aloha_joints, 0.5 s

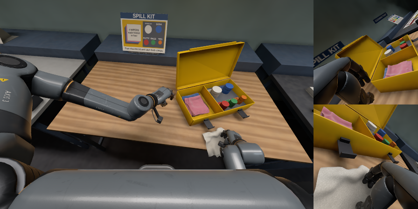R joints -46 13 1 132 -3 -53 30, 302 -396 20, 1 -1 -100, 88 -47 1, 44, tips 17 16 123, 26 77 124, 6 77 125, -13 40 67. L joints 82 55 -112 126 -17 -45 113, 472 -61 192, 34 -28 -90, -67 59 -44, 24, tips 17 -27 124, 25 -66 125, 6 -67 124, -13 -40 66. Torso joints 711. Base. Head 0 55. Camera 122 0 655, 57 0 -82, 0 -100 0
[1.439, 0.953, -1.960, 2.195, -0.302, -0.790, 1.968, 0.25, 0.017, -0.027, 0.124, 0.025, -0.066, 0.125, 0.006, -0.067, 0.124, -0.013, -0.040, 0.066, -0.808, 0.235, 0.014, 2.298, -0.047, -0.920, 0.525, 0.46, 0.017, 0.016, 0.123, 0.026, 0.077, 0.124, 0.006, 0.077, 0.125, -0.013, 0.040, 0.067, 0.711, 0.000, 0.000, 0.000, 0.001, 0.961]

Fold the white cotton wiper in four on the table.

[1.440, 0.952, -1.959, 2.195, -0.301, -0.789, 1.968, 0.25, 0.017, -0.027, 0.124, 0.025, -0.066, 0.125, 0.006, -0.067, 0.124, -0.013, -0.040, 0.066, -0.805, 0.220, 0.008, 2.295, -0.072, -0.932, 0.538, 0.46, 0.017, 0.016, 0.124, 0.026, 0.077, 0.125, 0.006, 0.076, 0.125, -0.013, 0.040, 0.067, 0.711, 0.000, 0.000, 0.000, 0.001, 0.961]
